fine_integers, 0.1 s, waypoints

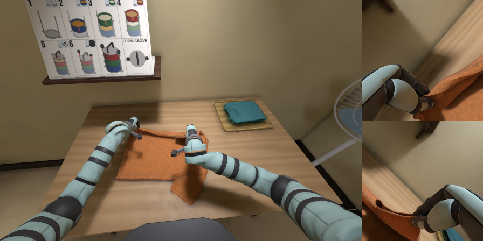R 514 -85 877, 45 -5 -89, 89 -10 45, 0, tips 14 33 105, 18 41 105, 4 40 106. L 620 184 822, 26 -3 -96, -96 11 -27, 0, tips 13 -30 105, 19 -41 105, 4 -42 106. Base. Head -5 42. Camera 123 -7 1403, 67 -7 -74, -9 -100 1
51408,-8499,87693,20538,18429,4401,0,1352,3258,10477,1832,4083,10501,385,3956,10617,62047,18443,82184,-19626,22003,-2989,0,1255,-2981,10500,1872,-4109,10522,374,-4190,10581,0,0,0,-883,7333

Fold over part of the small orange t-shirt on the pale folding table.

50122,-8421,86798,20533,18430,4381,0,1385,4509,10034,1728,3460,10251,407,3424,10347,61420,18581,82224,-19267,21408,-3842,0,1344,-4427,10009,1686,-3225,10151,398,-3720,10355,-38,18,0,-833,7236
